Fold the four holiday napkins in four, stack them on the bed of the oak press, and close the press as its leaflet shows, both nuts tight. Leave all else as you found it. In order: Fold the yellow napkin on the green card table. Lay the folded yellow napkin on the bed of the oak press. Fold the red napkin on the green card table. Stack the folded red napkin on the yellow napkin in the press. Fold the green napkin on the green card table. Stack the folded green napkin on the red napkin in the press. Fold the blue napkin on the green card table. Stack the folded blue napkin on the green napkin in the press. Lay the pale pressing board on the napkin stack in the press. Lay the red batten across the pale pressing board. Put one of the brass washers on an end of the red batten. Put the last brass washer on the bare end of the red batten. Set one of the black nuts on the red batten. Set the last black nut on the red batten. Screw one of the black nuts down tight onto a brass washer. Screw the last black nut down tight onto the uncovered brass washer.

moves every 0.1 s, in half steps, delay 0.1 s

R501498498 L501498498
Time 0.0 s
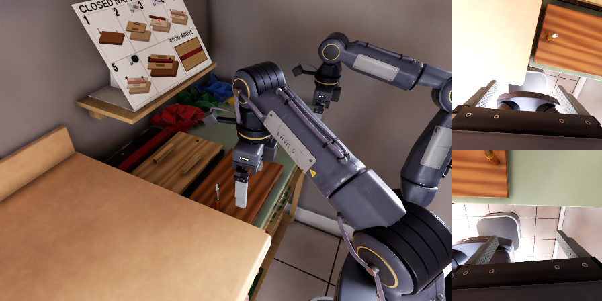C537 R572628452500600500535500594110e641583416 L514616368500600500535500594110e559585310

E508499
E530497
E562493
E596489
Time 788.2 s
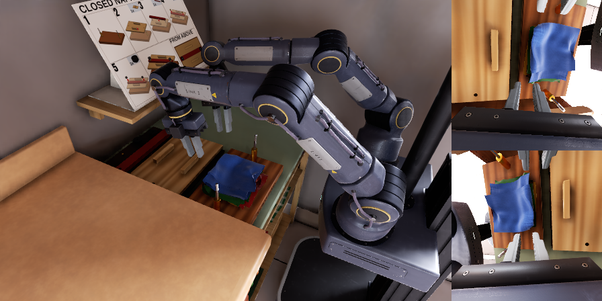C537 R502633447512595470413524544022e570571450 L480637421524597496586476455022e529566378

R553468517493500518500 L486508531505500516500
R552468515493500518532e572444502 L488510530505500516500
R548472506496502518500 L489522534504500515500
R540478499496502518514 L488538540503500513500
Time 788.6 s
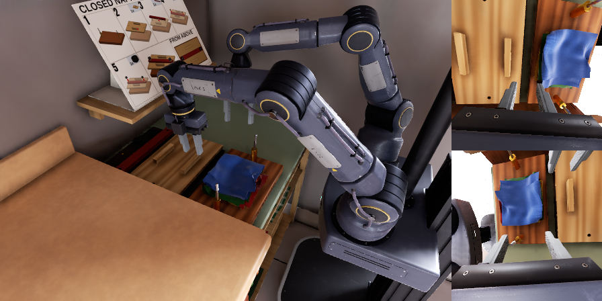C537 R512626450499594465411515544072e586557451 L477639428513599499588488454036e530566380

R536484495496502518500 L487548543501500512500
R535484496495504516512 L489548544501500512500
R535482493495504516500 L489546544503500513500
R534482494497502515500 L489544541501500512500
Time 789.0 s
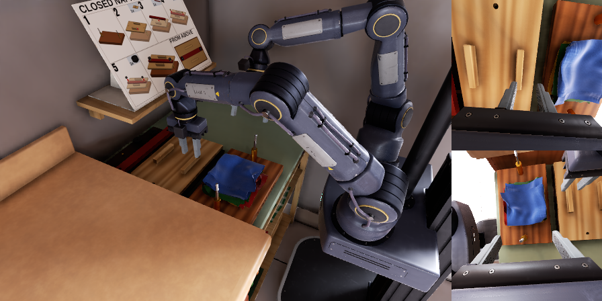C537 R520623449486592463411505545095e600549452 L474649437505600500589496454036e527568385

R520490497499500511500 L495528526501500507500
R509496498
R503500500500500500500
R502498499
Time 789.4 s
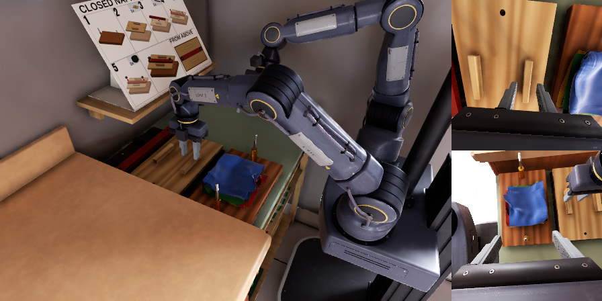C537 R523621448480590462411499546095e608545454 L473654441500600500589500454036e526571389

hold
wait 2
R500498500
hold
R502498499
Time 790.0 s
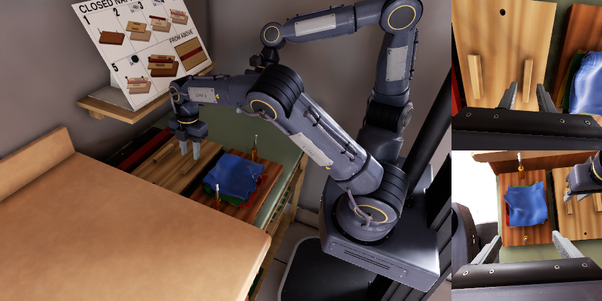C537 R523621448480590462411500546095e608545454 L473654441500600500589500454036e526571389

hold
hold
L502512499500500500496
L502524499500500500492
L502532499
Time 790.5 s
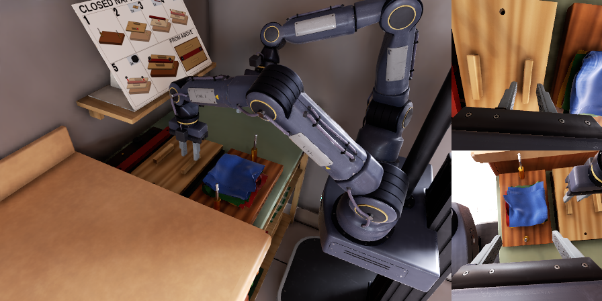C537 R523621448480590462411500546095e608545454 L473656441500600500589500454036e526571389

L503530500
L503522500
L503514500
L503510500
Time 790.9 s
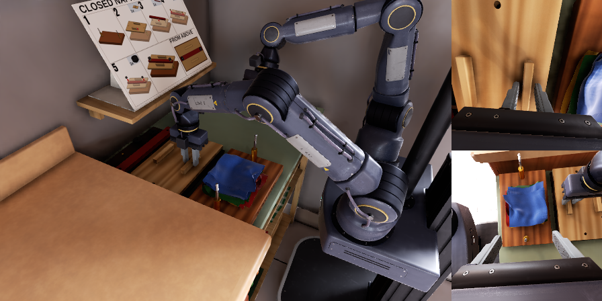C537 R523621448480590462411500546095e608545454 L473662441500600500589500454028e524573389

L503510500
L501506502
hold
hold
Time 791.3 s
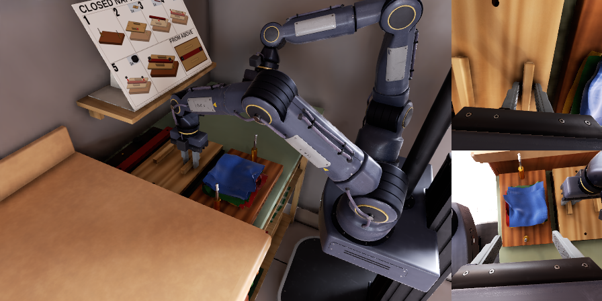C537 R523621448480590462411500546095e608545454 L473664441500600500589500454028e524574390

hold
L503498500500500500496
L503500500
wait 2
L502498499501500502496
hold
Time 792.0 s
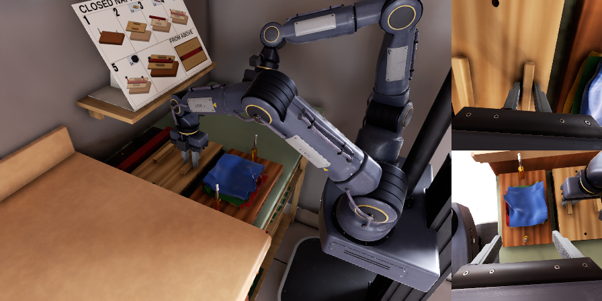C537 R523621448480590462411500546095e608545454 L473664441500600500589500454024e524574390

L502500499
hold
L503500500500500500493
L503498500
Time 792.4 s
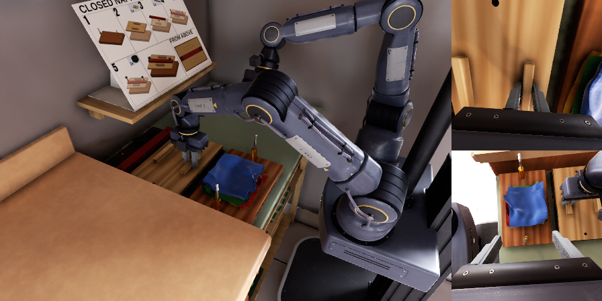C537 R523621448480590462411500546095e608545454 L473664441500600501589500454020e524574390

hold
hold
L503498500500500500492
hold
hold
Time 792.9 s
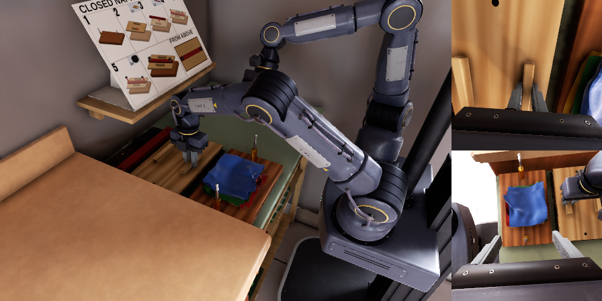C537 R523621448480590462411500546095e608545454 L473664441500600501589500454016e524574390

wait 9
L503492500
L503484500
L502476499
L502474499
L508464497
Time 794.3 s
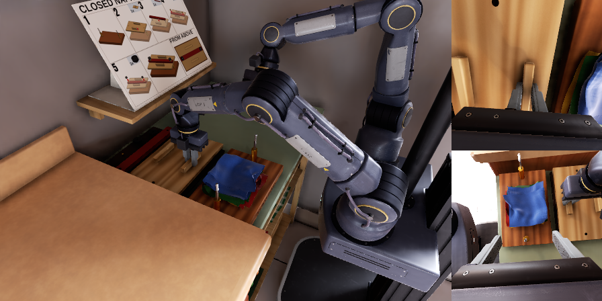C537 R523621448480590462411500546095e608545454 L473662441501600500589499454016e524573389

L514454495
L516450495
L515454493
L509470495
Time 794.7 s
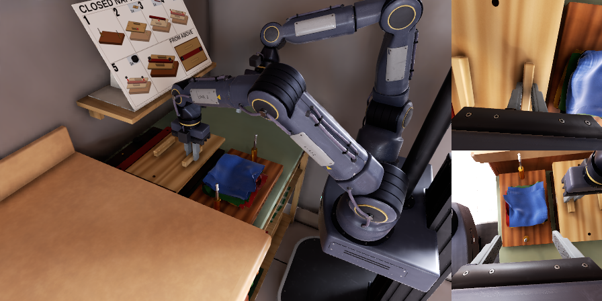C537 R523621448480590462411500546095e608545454 L475654440501600501589500454016e527569387

hold
hold
hold
hold
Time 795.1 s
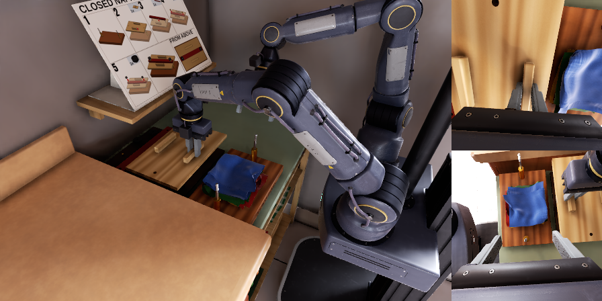C537 R523621448480590462411500546095e608545454 L476651439501600500589500454016e528568386

hold
hold
L500494500
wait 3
L515472493
L527446486
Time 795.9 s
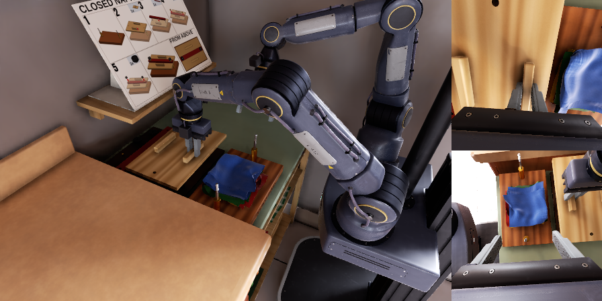C537 R523621448480590462411500546095e608545454 L476651439501600500589500454016e528568386

L535432486501500504500
L536434485
L545448480
L553460474
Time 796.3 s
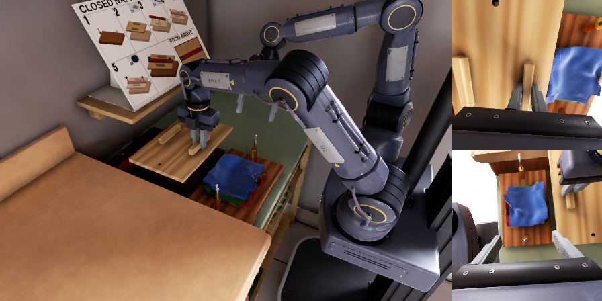C537 R523621448480590462411500546095e608545454 L482639436499600500589501454016e535561381

L560466469
L558468470
L559478472
L558488473
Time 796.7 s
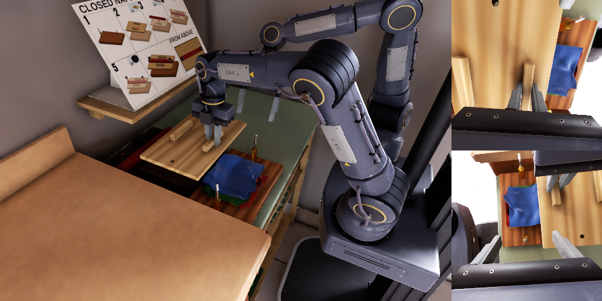C537 R523621448480590462411500546095e608545454 L493632430499600500589501454016e544554373

L555496473
L555496470
L558496470
L556496472
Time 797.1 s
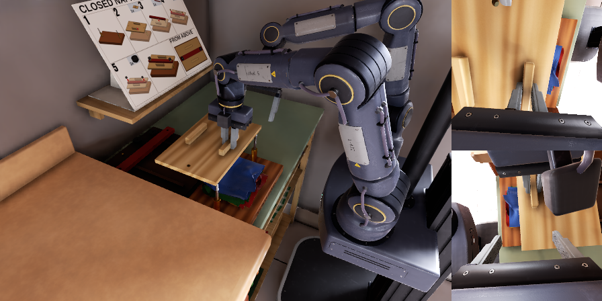C537 R523621448480590462411500546095e608545454 L505632424500600500589501454016e553549366

L556496472
L553496474
L544498479
L530498487
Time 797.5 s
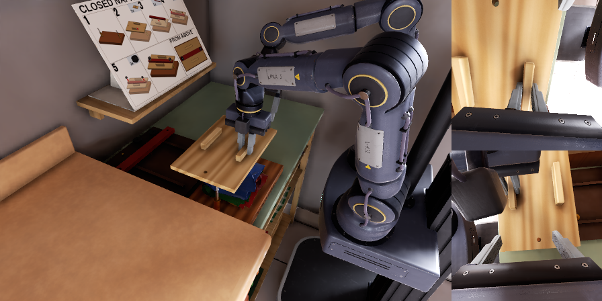C537 R523621448480590462411500546095e608545454 L517632418500600501589501454016e562547359

L523500490
L521500491
L514506495
L504510499
